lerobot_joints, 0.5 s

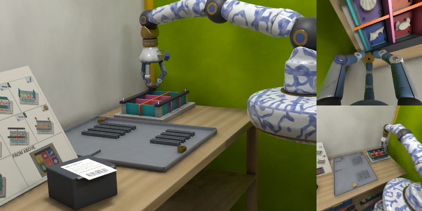R joints 17 71 7 33 -6 77 -53, 684 -180 883, -1 1 -100, 77 64 0, 21, tips 0 -19 147, 17 8 146, -16 9 146. Torso joints 538. Base. Camera -255 1605 1286, 44 -86 -24, -89 -45 -4
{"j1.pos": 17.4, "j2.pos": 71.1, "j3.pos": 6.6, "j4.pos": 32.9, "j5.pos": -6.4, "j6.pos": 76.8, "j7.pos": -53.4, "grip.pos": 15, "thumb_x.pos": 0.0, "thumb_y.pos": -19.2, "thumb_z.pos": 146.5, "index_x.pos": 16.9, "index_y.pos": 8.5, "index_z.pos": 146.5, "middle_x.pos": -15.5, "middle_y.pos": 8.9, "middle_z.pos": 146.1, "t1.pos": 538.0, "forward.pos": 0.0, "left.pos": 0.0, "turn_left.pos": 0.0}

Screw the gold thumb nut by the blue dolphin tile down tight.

{"j1.pos": 15.0, "j2.pos": 71.2, "j3.pos": -1.9, "j4.pos": 32.4, "j5.pos": 1.9, "j6.pos": 77.2, "j7.pos": 5.7, "grip.pos": 5, "thumb_x.pos": 0.0, "thumb_y.pos": -10.7, "thumb_z.pos": 143.0, "index_x.pos": 5.2, "index_y.pos": 3.2, "index_z.pos": 141.4, "middle_x.pos": -6.2, "middle_y.pos": 3.7, "middle_z.pos": 141.0, "t1.pos": 538.1, "forward.pos": 0.1, "left.pos": 0.2, "turn_left.pos": 0.0}
